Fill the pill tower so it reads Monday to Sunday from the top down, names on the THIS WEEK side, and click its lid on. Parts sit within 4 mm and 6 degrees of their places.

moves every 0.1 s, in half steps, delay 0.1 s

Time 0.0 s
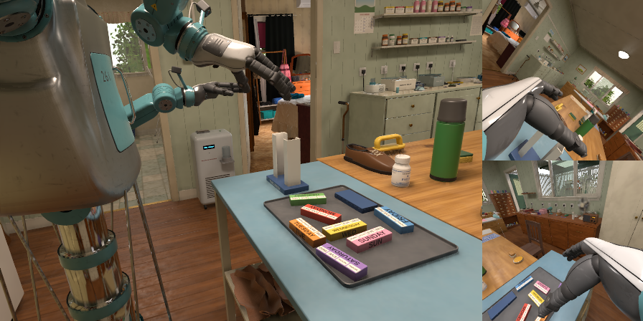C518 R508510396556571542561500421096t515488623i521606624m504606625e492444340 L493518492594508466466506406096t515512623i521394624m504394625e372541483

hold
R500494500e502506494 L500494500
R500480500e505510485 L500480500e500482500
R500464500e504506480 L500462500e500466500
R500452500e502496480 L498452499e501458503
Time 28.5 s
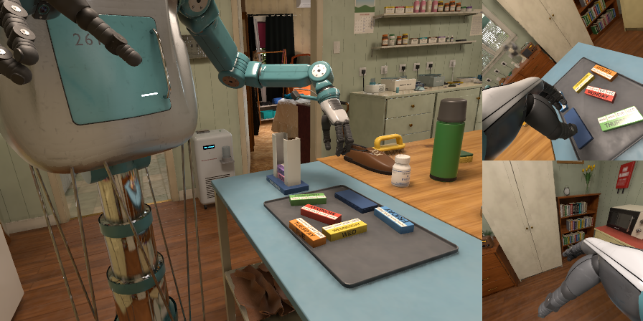C518 R463494323565571473462500407096t515488623i521606624m504606625e401444305 L561561457498600500464499593043t514482624i521424626m504424625e492505510

L546542435499428496500e488566420
L546542435499428496500e488568401
L546542435501428496500e490566383
L546542435501428498500e493558365
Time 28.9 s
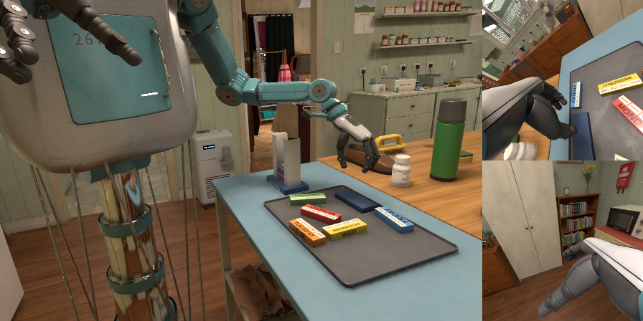C518 R463494323565571473462500407096t515488623i521606624m504606625e401444305 L571570443500600499422501562043t514482624i521424626m504424625e491517494

L546542435501428498500
L544542435501430496500
L539542437503434497500e524500375
L534538448503444499500e537486411
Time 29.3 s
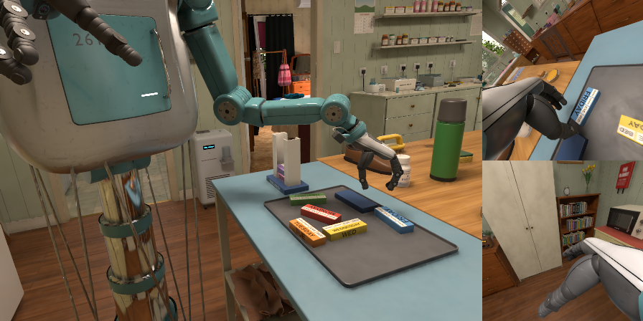C518 R463494323565571473462500407096t515488623i521606624m504606625e401444305 L582579430501600498401501513043t514482624i521424626m504424625e491527465

L527532463503458497500e541482440
L516524478503474499500e528486467
L506514489e517490487
L501508496501496498500e507496498
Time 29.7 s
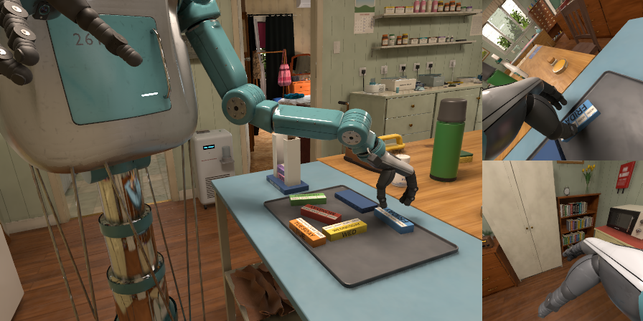C518 R463494323565571473462500407096t515488623i521606624m504606625e401444305 L587586421502600500402502481043t515482624i521424626m504424625e499523450

hold
L499500502500500500500
hold
hold
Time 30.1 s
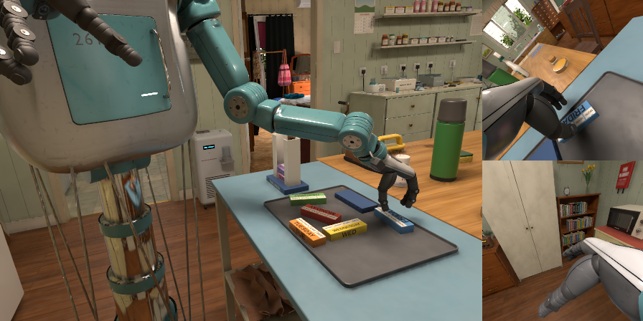C518 R463494323565571473462500407096t515488623i521606624m504606625e401444305 L588587420503600501402503480043t515482624i521424626m504424625e500523450

L500514500
L500528500
L500534500
L500534500t501496500i500504500m500503500
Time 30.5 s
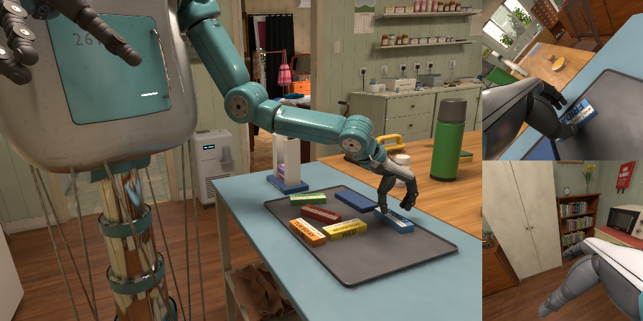C518 R463494323565571473462500407096t515488623i521606624m504606625e401444305 L587590421503600501402503480043t515482624i521424626m504424625e500522450

L500526500t501491500i500509500m500508500
L498516499t501498500i500503500m500502500
L500508500t500494499i500504499m500502500
Lt501489497i500506498m500502499
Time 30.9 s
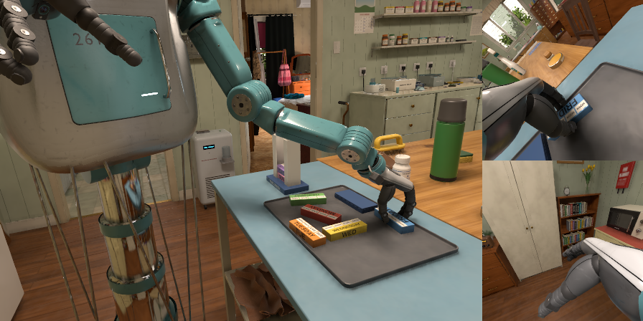C518 R463494323565571473462500407096t515488623i521606624m504606625e401444305 L588595421503600501402503480034t515478625i521429626m504429625e502521448

Lt501484496i500510497m500505498
hold
L500498500i500510498
L500486500
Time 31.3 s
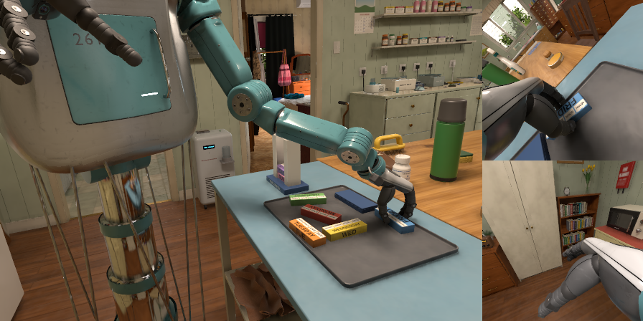C518 R463494323565571473462500407096t515488623i521606624m504606625e401444305 L587596421503600501402503480031t515475624i521430625m504429625e502521448

L497472501500502500500
L493454508500508500500
L488440517500518500500
L479438533500534500500
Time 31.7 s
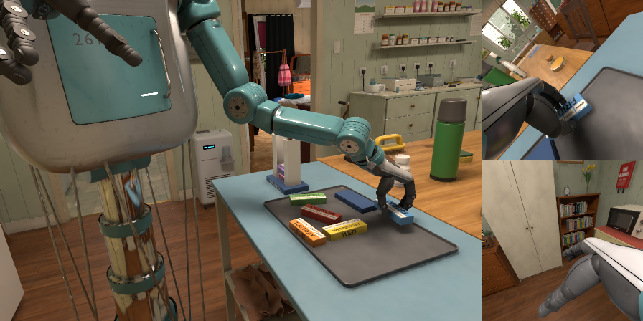C518 R463494323565571474462500407096t515488623i521606624m504606625e401444305 L587588422503600500401503484031t515475624i521430625m504429625e499523451

L468444546499550502500
L460450558499564502500
L454456563500572500500
L454458565500574500500
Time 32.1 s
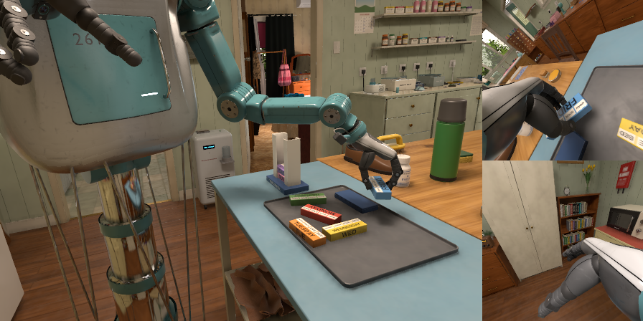C518 R463494323565571474462500407096t515488623i521606624m504606625e401444305 L579576432503600500403503523031t515475624i521430625m504429625e493524473

L454460565499572502500
L453460567499572502500
L453460567499574502500
L456458565499574502500
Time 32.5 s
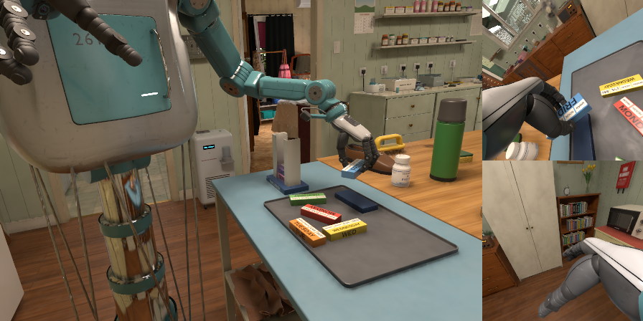C518 R463494323565571474462500407096t515488623i521606624m504606625e401444305 L568568446502600499429502571031t515475624i521430625m504429625e494510504

L457458566499572502500e512418561
L457458566499572502500e496450537
L456458565499572502500e494466525
L457458566499572502500e498470518
